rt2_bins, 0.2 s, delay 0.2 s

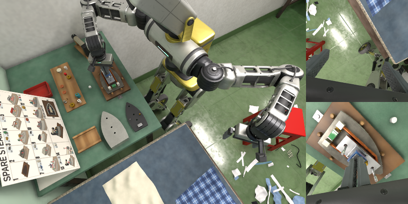R 336 -205 92, 0 0 -100, 75 -66 0, 4. L 90 479 147, 0 0 -100, 57 -82 0, 110. Base. Camera 463 395 863, -25 -35 -90, -79 61 -1

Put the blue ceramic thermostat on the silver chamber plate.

0 128 127 126 128 128 128 255 128 128 128 128 128 128 0 128 128 128
